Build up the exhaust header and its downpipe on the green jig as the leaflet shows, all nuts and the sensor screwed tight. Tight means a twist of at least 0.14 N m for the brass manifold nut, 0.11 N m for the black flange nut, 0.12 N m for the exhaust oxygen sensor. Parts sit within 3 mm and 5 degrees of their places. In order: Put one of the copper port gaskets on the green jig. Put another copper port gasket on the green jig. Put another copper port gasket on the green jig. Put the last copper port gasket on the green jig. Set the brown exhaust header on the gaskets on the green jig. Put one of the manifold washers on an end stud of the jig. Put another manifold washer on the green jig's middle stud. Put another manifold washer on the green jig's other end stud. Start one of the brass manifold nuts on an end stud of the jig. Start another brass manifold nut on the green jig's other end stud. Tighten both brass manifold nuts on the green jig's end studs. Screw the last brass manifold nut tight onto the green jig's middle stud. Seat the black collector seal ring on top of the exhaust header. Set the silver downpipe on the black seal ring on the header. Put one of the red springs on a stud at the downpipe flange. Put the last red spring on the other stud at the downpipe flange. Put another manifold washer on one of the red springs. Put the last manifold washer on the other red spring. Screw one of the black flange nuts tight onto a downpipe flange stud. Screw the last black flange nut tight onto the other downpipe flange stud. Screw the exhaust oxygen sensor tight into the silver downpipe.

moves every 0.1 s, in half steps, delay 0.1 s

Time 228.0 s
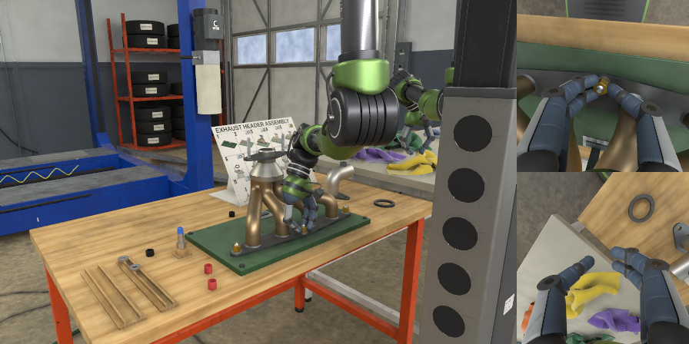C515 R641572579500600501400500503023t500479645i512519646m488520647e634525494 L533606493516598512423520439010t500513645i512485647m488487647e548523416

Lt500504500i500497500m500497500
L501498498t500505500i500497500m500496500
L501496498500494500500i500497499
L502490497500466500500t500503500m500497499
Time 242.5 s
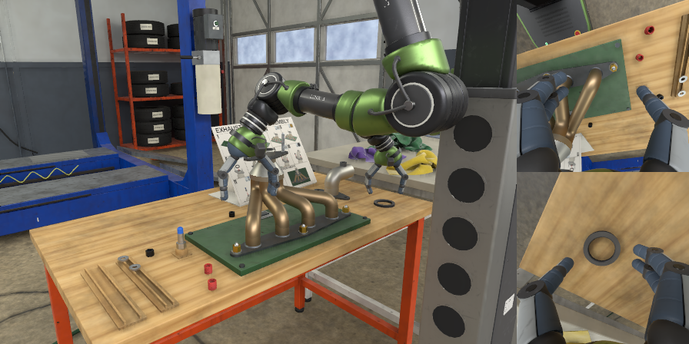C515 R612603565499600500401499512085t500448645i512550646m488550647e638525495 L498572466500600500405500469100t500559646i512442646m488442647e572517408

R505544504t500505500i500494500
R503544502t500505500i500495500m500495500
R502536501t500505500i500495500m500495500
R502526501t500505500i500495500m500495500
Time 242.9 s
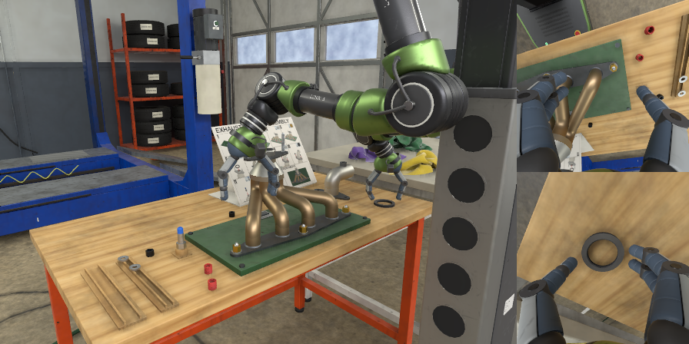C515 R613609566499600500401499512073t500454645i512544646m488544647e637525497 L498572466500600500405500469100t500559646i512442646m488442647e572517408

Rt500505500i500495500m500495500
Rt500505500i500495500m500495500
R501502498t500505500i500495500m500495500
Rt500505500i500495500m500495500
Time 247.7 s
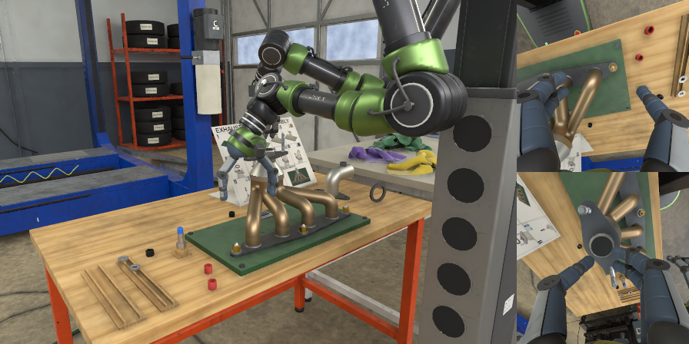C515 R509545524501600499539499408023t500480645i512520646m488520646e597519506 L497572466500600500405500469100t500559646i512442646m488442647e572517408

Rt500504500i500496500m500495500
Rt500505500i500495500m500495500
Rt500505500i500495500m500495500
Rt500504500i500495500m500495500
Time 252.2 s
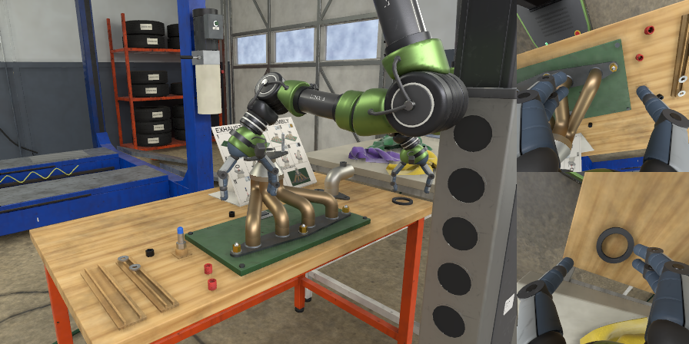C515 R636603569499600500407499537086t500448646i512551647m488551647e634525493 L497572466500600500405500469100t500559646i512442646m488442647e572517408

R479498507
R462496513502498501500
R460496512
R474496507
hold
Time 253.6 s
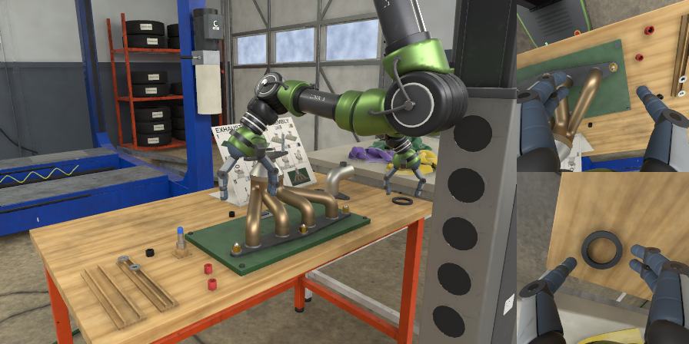C515 R630608571498600500407498537075t500454646i512547647m488546647e634525498 L497572466500600500405500469100t500559646i512442646m488442647e572517408

Rt500505500i500495500m500495500
R500506500t500505500i500495500m500495500
Rt500505500i500495500m500495500
Rt500505500i500495500m500495500
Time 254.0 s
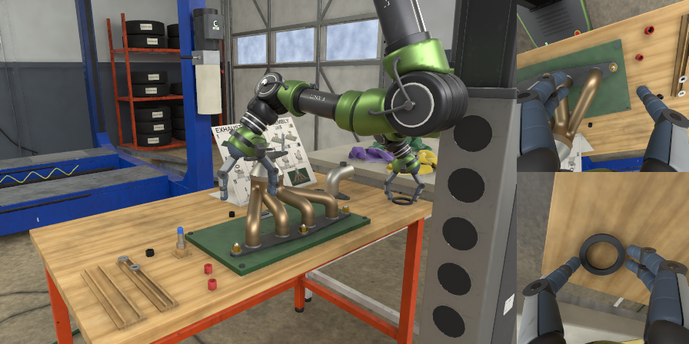C515 R630611571498600500407498537065t500459646i512541647m488541647e634526499 L497572466500600500405500469100t500559646i512442646m488442647e572517408

R501500498t500505500i500495500m500495500
Rt500505500i500495500m500495500
Rt500505500i500495500m500495500
Rt500505500i500495500m500499500
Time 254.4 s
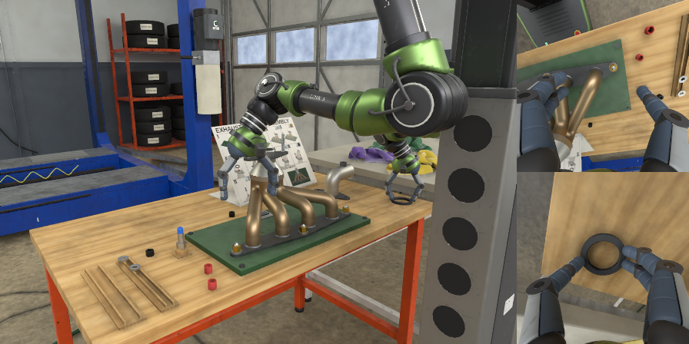C515 R630611571498600500407498537053t500465646i512535647m488535647e634526499 L497572466500600500405500469100t500559646i512442646m488442647e572517408

Rt500505500i500499500
R501500498t500505500
R501492498t500505500
R501482498500500500500t500501500
R500470500t500505499i500495499m500495499
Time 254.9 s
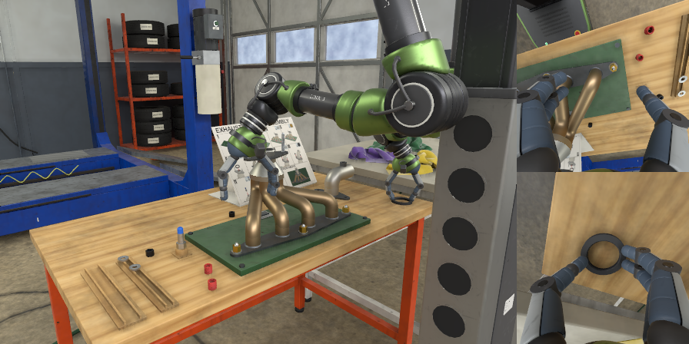C515 R630611571498600500407498537048t500470646i512535647m488535647e634526499 L497572466500600500405500469100t500559646i512442646m488442647e572517408

R500462500t500510497i500491498m500491498
R500468500t500513496i500489498m500489498
hold
hold
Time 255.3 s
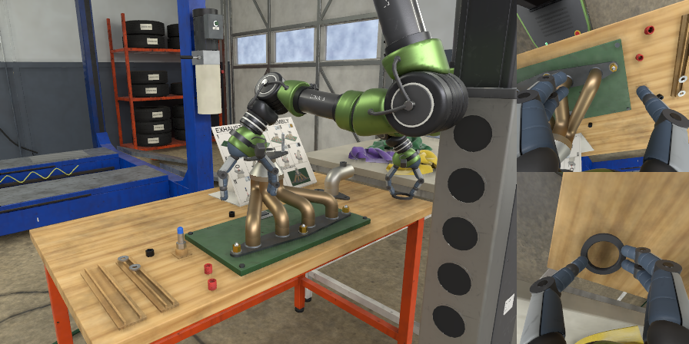C515 R630606571498600500407498537048t500469645i512534647m488535647e634525497 L497572466500600500405500469100t500559646i512442646m488442647e572517408

hold
hold
R482502484502508501500
R463504466505518504500
R434508438509534507500
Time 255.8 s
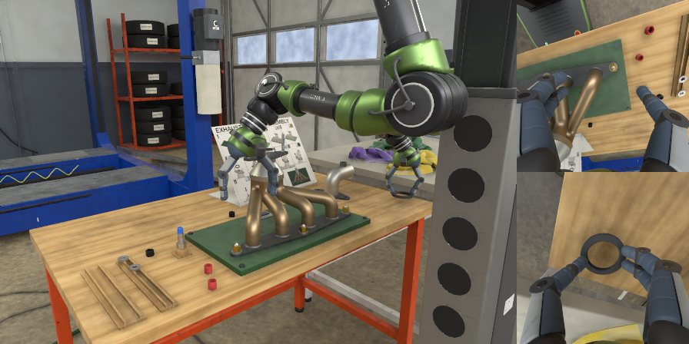C515 R630605571498600500407498538048t500469645i512534647m488535647e634525497 L497572466500600500405500469100t500559646i512442646m488442647e572517408

R410506417513548510500
R392502398514558511500
R385494384515564510500
R384484376515566510500
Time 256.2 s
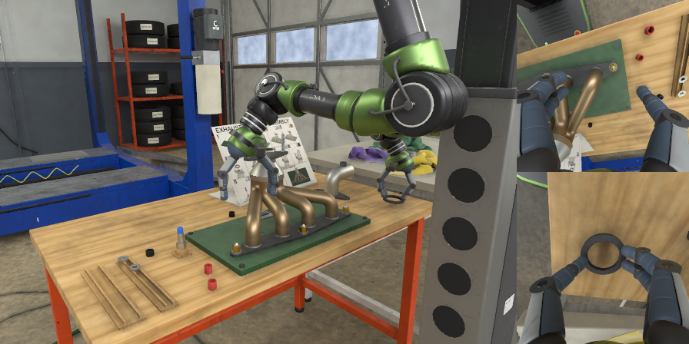C515 R618607561495600508418492556048t500469645i512534647m488535647e638524491 L497572466500600500405500469100t500559646i512442646m488442647e572517408

R386474373514568508500
R390462371511568509500
R394452369508568506500
R399440370506566505500
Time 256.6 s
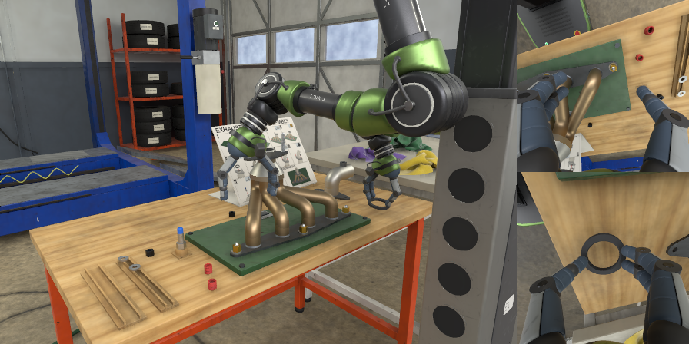C515 R600604542497598519443483580048t500470645i512534647m488535647e650522487 L497572466500600500405500469100t500559646i512442646m488442647e572517408

R404428369503564505500
R406418373502562504500
R407408379499560504500
R403402391498560503500
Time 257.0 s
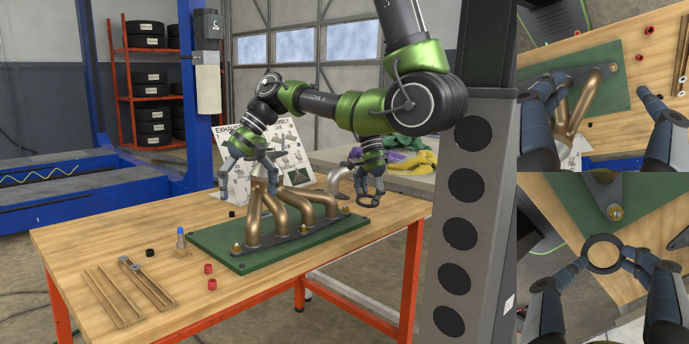C515 R585594523502597524473478594048t500470645i512534647m488535647e658522495 L498572466500600500405500469100t500559646i512442646m488442647e572517408

R397394401495558503500
R389390418492554504500
R381388435491550505500
R372390458489544507500
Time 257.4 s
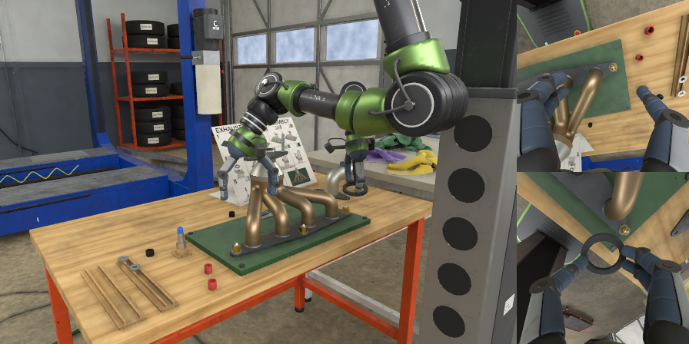C515 R570578508508597522504478597048t500470645i512534647m488535647e651524503 L498572466500600500405500469100t500559646i512442646m488442647e572517408

R365394481488540509500
R360402507488534509500
R355410529485528509500
R355420552485520509500
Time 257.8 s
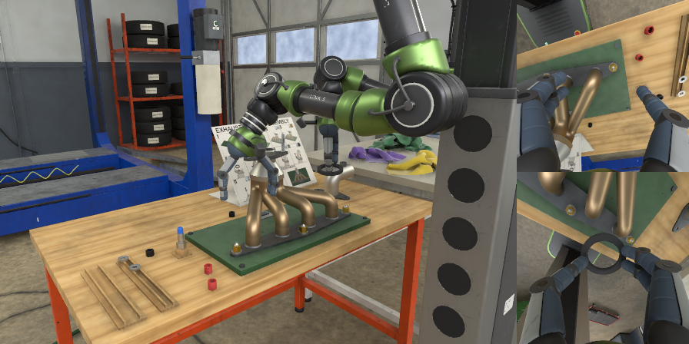C515 R549562503509599514526484595048t500470645i512534647m488535647e632526505 L497572466500600500405500469100t500559646i512442646m488442647e572517408

R357430566487514510500
R361440579487510510500
R369450586489506511500
R387460582490504510500
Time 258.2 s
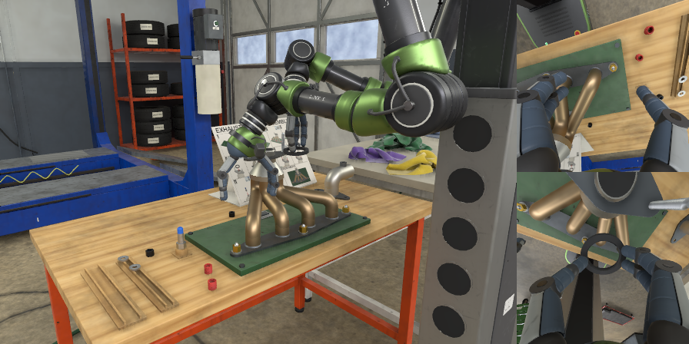C515 R527551511505600506536492593048t500469645i512534647m488535647e610523509 L497572466500600500405500469100t500559646i512442646m488442647e572517408

R410470569491500508500
R444480545
R471488523
hold
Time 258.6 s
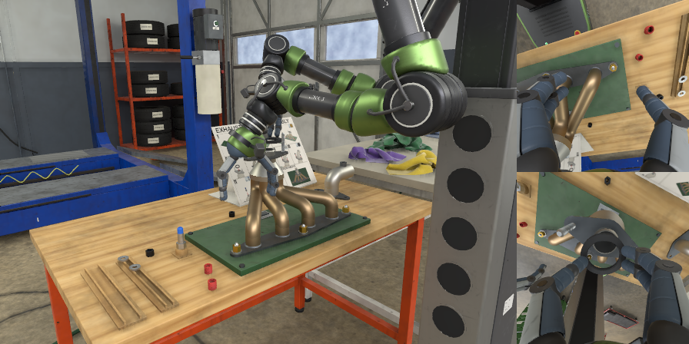C515 R511546523502600501537499593048t500469645i512534647m488535647e595518516 L497572466500600500405500469100t500559646i512442646m488442647e572517408

hold
hold
hold
hold
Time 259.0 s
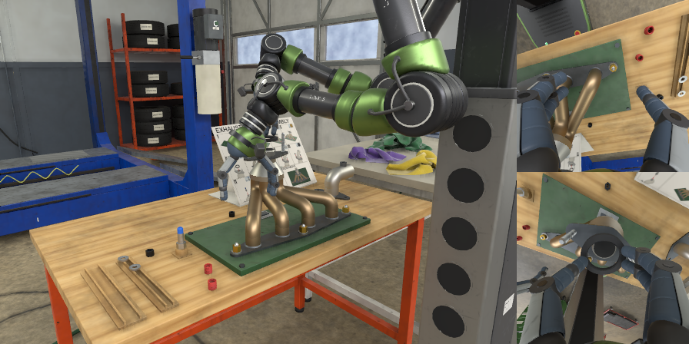C515 R509545524501600500537499593048t500469645i512534647m488535647e594517517 L497572466500600500405500469100t500559646i512442646m488442647e572517408

hold
hold
R504498498
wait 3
R504514501
R506530502502502501500
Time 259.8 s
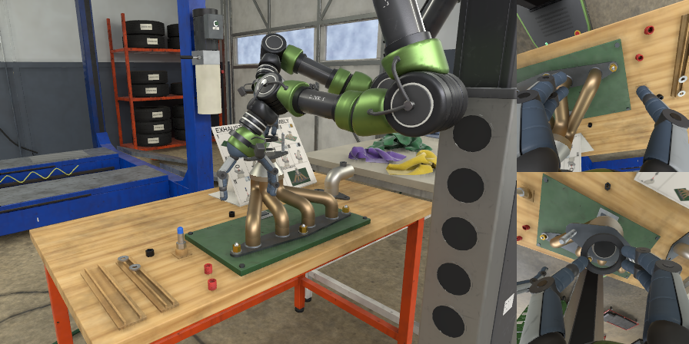C515 R509545524501600500537499593048t500469645i512534647m488535647e594517517 L497572466500600500405500469100t500559646i512442646m488442647e572517408

R508540503
R506540502
R504532501
R503526500
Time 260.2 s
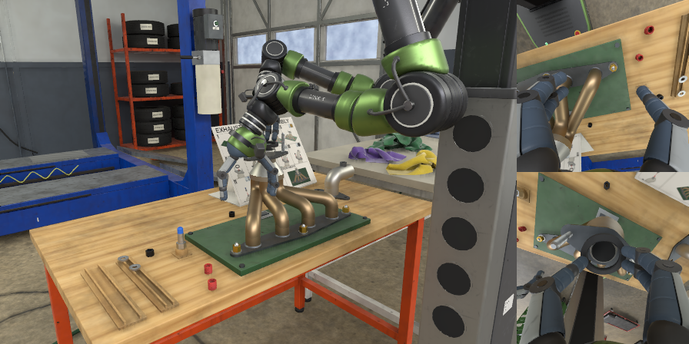C515 R510550524500600501538499593048t500469645i512534647m488535647e596518516 L497572466500600500405501469100t500559646i512442646m488442647e572517408

R503522500
R503520500
R503518500
R502514501
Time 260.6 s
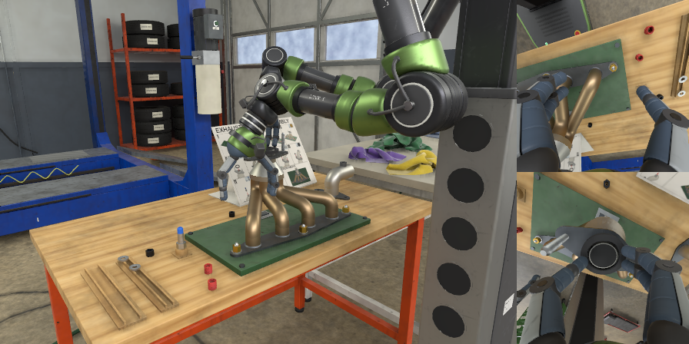C515 R510554524500600501538499593048t500469645i512534647m488535647e597518516 L497572466500600500405500469100t500559646i512442646m488442647e572517408

hold
R500502503
R500500503
hold
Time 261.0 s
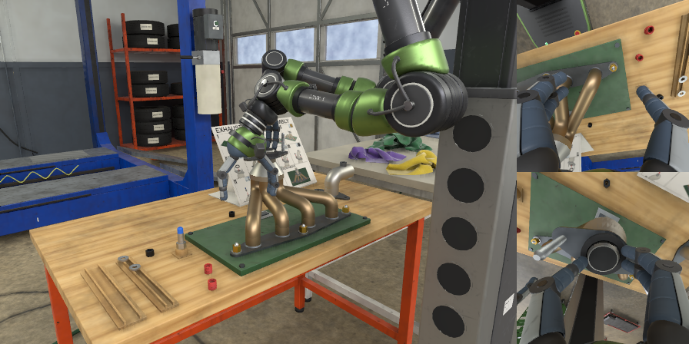C515 R510556524500600501538499593048t500469645i512534647m488535647e597518516 L497572466500600500405500469100t500559646i512442646m488442647e572517408

hold
hold
R502496501t500508498i500493499m500493499
R502476501t500498500i500500499m500499500 L503498500500502500500
R501450498t500491500i500504500m500504500
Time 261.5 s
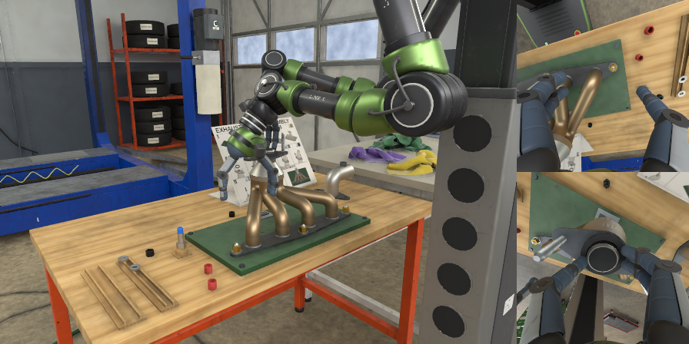C515 R510556524500600501538499593048t500469645i512534647m488535647e597518516 L497572466500600500405500469100t500559646i512442646m488442647e572517408

R507418488504496501500t500490500i500506500m500505500
R518406474507492501500t500492500i500505500
R534428453516484502500t500497500
R552470437523476503500
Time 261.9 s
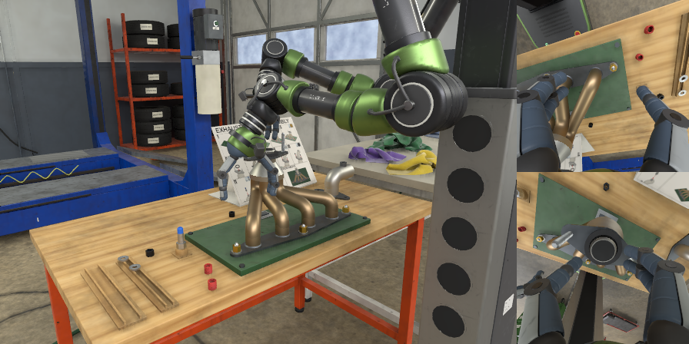C515 R510547523500600502536498593061t500460645i512538647m488538647e595518516 L497572466501600500405501470100t500559646i512442646m488442647e572517408

R574528428529464505500
R591572429532452505500
R606604443532442505500
R614616462531432506500 L505500504
